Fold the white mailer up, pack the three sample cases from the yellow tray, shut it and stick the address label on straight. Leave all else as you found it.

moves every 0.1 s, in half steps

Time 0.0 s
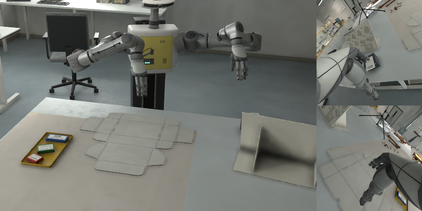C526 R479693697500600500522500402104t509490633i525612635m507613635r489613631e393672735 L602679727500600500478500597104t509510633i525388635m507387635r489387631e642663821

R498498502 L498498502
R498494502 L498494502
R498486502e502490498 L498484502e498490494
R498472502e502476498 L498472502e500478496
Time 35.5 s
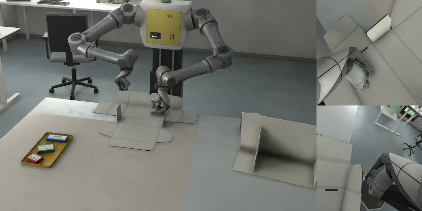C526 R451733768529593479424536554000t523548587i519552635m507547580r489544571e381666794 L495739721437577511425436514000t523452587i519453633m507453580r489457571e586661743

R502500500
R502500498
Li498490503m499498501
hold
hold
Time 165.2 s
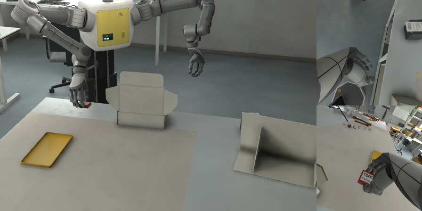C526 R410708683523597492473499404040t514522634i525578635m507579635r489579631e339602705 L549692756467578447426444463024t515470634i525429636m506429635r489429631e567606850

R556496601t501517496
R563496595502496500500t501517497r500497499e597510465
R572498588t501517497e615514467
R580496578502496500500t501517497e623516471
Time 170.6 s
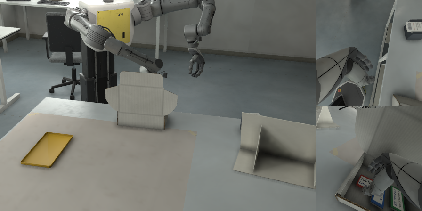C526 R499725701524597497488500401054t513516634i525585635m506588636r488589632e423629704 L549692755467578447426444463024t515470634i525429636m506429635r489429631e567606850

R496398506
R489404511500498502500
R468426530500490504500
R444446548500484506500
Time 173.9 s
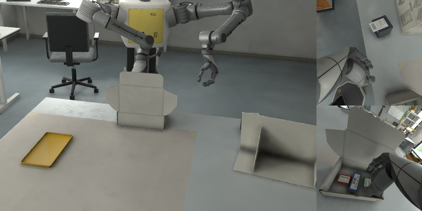C526 R480700713515599492460499408053t513516634i525585635m506586635r488586632e409606737 L560692724447578467417444499024t515470634i525429636m506429635r489429631e617606800

B506550450
B505544456
B504536464
B503527473
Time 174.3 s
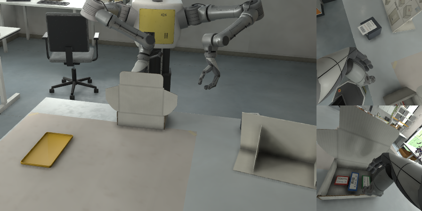C526 R479700714514599490448499414053t513516634i525585635m506586635r488586632e412606748 L560692714443578474418444511024t515470634i525429636m506429635r489429631e627606782

B501517483
B500508492
R496498506
hold
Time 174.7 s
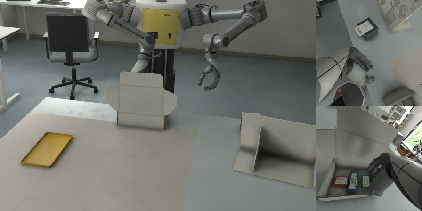C526 R479700715514599490446499416053t513516634i525585635m506586635r488586632e413605750 L560692712442578476418444513024t515470634i525429636m506429635r489429631e629606778

hold
hold
hold
hold
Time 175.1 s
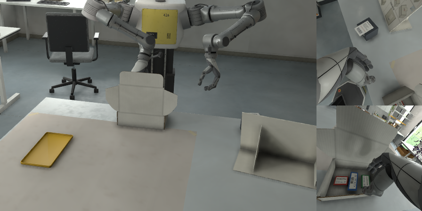C526 R479700715514599490446499416053t513516634i525585635m506586635r488586632e413606750 L560692712442578476418444513024t515470634i525429636m506429635r489429631e629606778

hold
hold
hold
hold
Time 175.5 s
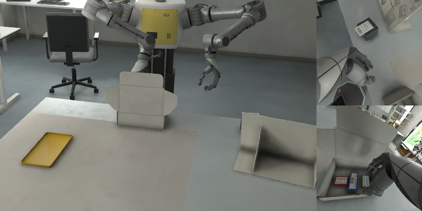C526 R479700715514599490446499416053t513516634i525585635m506586635r488586632e413606750 L560692712442578476418444513024t515470634i525429636m506429635r489429631e629606778

R484484499500496502500t500502500i500497500m500498500r500497500 L489490491496514494500t500501500i500499500m500499500r500499500
R470470494502492502500t501506500i500493500m500494500r500493500 L477482480495528488500
R463462491502490502500t501509500i500490500m500491500r500490500 L470478474493536483500
R461462491502490502500t502511500i500489500m501489500r500489500 L468476473493536483500
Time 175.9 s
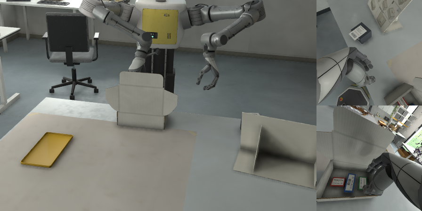C526 R475696713513599491450499414042t514521634i525579635m506580635r488580632e408602753 L557689708445582483418450528026t515470634i525428636m506428635r489428631e626605775

R461464491502490504500i500495500m501494500r500494500 L470476474493536485500
R463464491502490504500t500502500i500496500m500496500r500496500 L474476476493534485500
R465464491502490502500t500502500m500497500 L474476474491534485500
R463466491502490502500i500497499m500499500 L472476474491536485500
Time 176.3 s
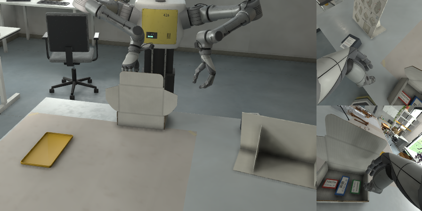C526 R467688711511599493456499410029t515528634i525572635m507573635r488573632e399596758 L551685703451587493423461551026t515470634i525428636m506428635r489428631e621603770

R461466491502490504500t501513497i499492498m500497499 L470474474493536485500
R461466489502492502500t500501500i499500500m500499500 L470472474493534485500e468486477
R461468487502492502500t500504499i500499500 L470470472491534485500
R461470489502492502500t499495502i500504501 L470470472491536485500
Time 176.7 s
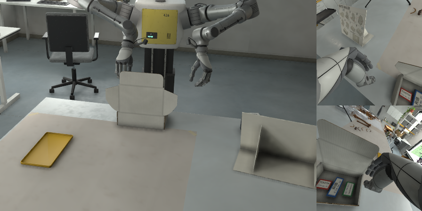C526 R458682708509600496462499407021t516533633i524569635m507571635r488573632e391593765 L546680697460592500436472572026t515470634i525428636m506428635r489428631e615600766

R459472489502490502500 L470474474493536485500
R459474487500490502500 L468476471493534485500
R459476485500492502500 L466478471491534485500
R457478483502494504500e481494519 L466482473491534485500
